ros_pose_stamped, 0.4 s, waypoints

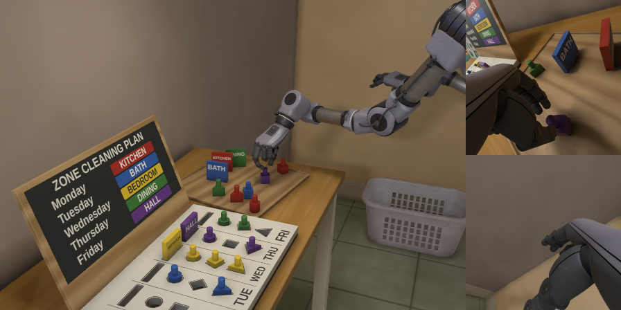R 482 -303 211, 52 -44 -73, 82 1 57, 96, tips 15 -12 123, 26 105 124, 5 106 125, -16 106 122, -40 102 103. L 586 290 75, 0 0 -100, -26 -97 0, 25, tips 15 -27 124, 22 -67 125, 5 -67 125, -11 -40 66, -27 -38 59. Base. Camera -393 1502 745, 63 -68 -38, -73 -68 0
right_pose: {position: {x: 0.4820, y: -0.3031, z: 0.2113}, orientation: {x: 0.702, y: 0.612, z: 0.054, w: 0.360}}
right_gripper: {position: 0.0960}
right_thumb: {thumb_x: 0.0150, thumb_y: -0.0121, thumb_z: 0.1231}
right_index: {index_x: 0.0259, index_y: 0.1054, index_z: 0.1244}
right_middle: {middle_x: 0.0050, middle_y: 0.1063, middle_z: 0.1253}
right_ring: {ring_x: -0.0161, ring_y: 0.1062, ring_z: 0.1217}
right_little: {little_x: -0.0397, little_y: 0.1020, little_z: 0.1032}
left_pose: {position: {x: 0.5860, y: 0.2896, z: 0.0754}, orientation: {x: 0.991, y: -0.131, z: 0.001, w: 0.000}}
left_gripper: {position: 0.0254}
left_thumb: {thumb_x: 0.0145, thumb_y: -0.0265, thumb_z: 0.1238}
left_index: {index_x: 0.0223, index_y: -0.0669, index_z: 0.1250}
left_middle: {middle_x: 0.0050, middle_y: -0.0670, middle_z: 0.1251}
left_ring: {ring_x: -0.0113, ring_y: -0.0401, ring_z: 0.0657}
left_little: {little_x: -0.0270, little_y: -0.0375, little_z: 0.0593}
base: {forward: 0.0000, left: 0.0000, turn_left: 0.000}

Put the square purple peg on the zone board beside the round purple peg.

right_pose: {position: {x: 0.4820, y: -0.3029, z: 0.2113}, orientation: {x: 0.702, y: 0.612, z: 0.054, w: 0.360}}
left_pose: {position: {x: 0.5851, y: 0.2899, z: 0.0558}, orientation: {x: 0.991, y: -0.131, z: 0.002, w: 0.001}}
left_gripper: {position: 0.0173}
left_thumb: {thumb_x: 0.0145, thumb_y: -0.0295, thumb_z: 0.1238}
left_index: {index_x: 0.0223, index_y: -0.0629, index_z: 0.1250}
left_middle: {middle_x: 0.0050, middle_y: -0.0608, middle_z: 0.1251}
left_ring: {ring_x: -0.0115, ring_y: -0.0399, ring_z: 0.0654}
left_little: {little_x: -0.0274, little_y: -0.0381, little_z: 0.0595}
base: {forward: 0.0001, left: 0.0000, turn_left: 0.000}
